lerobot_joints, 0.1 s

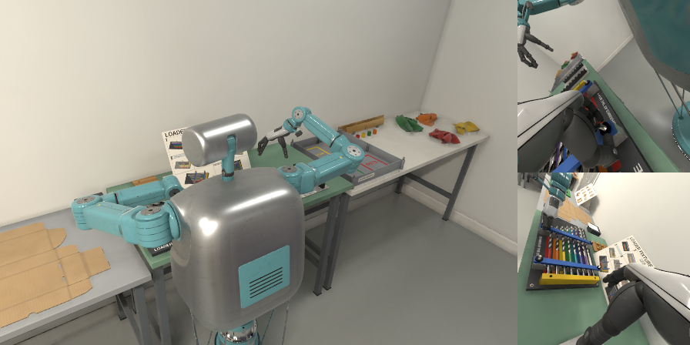R joints 95 95 -65 107 116 -77 -30, 403 -422 227, 1 0 -100, 70 71 1, 96, tips 15 -12 123, 24 105 124, 6 106 125. L joints 84 29 -88 128 70 -57 10, 320 -22 55, 0 0 -100, -1 100 0, 15, tips 17 -26 106, 17 -69 108, 6 -43 73. Torso joints 270. Base. Camera -733 481 970, 70 -51 -50, -57 -82 5
{"right_j1.pos": 94.6, "right_j2.pos": 94.6, "right_j3.pos": -64.9, "right_j4.pos": 107.4, "right_j5.pos": 115.6, "right_j6.pos": -77.1, "right_j7.pos": -30.2, "right_grip.pos": 100, "right_thumb_x.pos": 15.3, "right_thumb_y.pos": -12.4, "right_thumb_z.pos": 122.8, "right_index_x.pos": 23.9, "right_index_y.pos": 105.3, "right_index_z.pos": 124.5, "right_middle_x.pos": 6.3, "right_middle_y.pos": 106.0, "right_middle_z.pos": 125.3, "left_j1.pos": 83.5, "left_j2.pos": 29.3, "left_j3.pos": -88.1, "left_j4.pos": 127.7, "left_j5.pos": 69.5, "left_j6.pos": -56.9, "left_j7.pos": 10.0, "left_grip.pos": 16, "left_thumb_x.pos": 17.5, "left_thumb_y.pos": -25.8, "left_thumb_z.pos": 106.3, "left_index_x.pos": 17.0, "left_index_y.pos": -68.8, "left_index_z.pos": 107.6, "left_middle_x.pos": 6.5, "left_middle_y.pos": -43.4, "left_middle_z.pos": 73.3, "t1.pos": 270.2, "forward.pos": 0.0, "left.pos": 0.0, "turn_left.pos": 0.0}

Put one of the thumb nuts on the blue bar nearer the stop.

{"right_j1.pos": 94.6, "right_j2.pos": 94.7, "right_j3.pos": -64.9, "right_j4.pos": 107.5, "right_j5.pos": 115.6, "right_j6.pos": -77.0, "right_j7.pos": -30.2, "right_grip.pos": 100, "right_thumb_x.pos": 15.3, "right_thumb_y.pos": -12.5, "right_thumb_z.pos": 122.7, "right_index_x.pos": 23.6, "right_index_y.pos": 105.3, "right_index_z.pos": 125.0, "right_middle_x.pos": 6.4, "right_middle_y.pos": 105.7, "right_middle_z.pos": 125.2, "left_j1.pos": 85.4, "left_j2.pos": 29.2, "left_j3.pos": -86.4, "left_j4.pos": 128.4, "left_j5.pos": 72.1, "left_j6.pos": -58.2, "left_j7.pos": 10.6, "left_grip.pos": 16, "left_thumb_x.pos": 17.4, "left_thumb_y.pos": -25.9, "left_thumb_z.pos": 106.2, "left_index_x.pos": 16.9, "left_index_y.pos": -68.9, "left_index_z.pos": 107.6, "left_middle_x.pos": 6.5, "left_middle_y.pos": -43.2, "left_middle_z.pos": 74.4, "t1.pos": 270.2, "forward.pos": 0.3, "left.pos": -0.1, "turn_left.pos": 0.0}
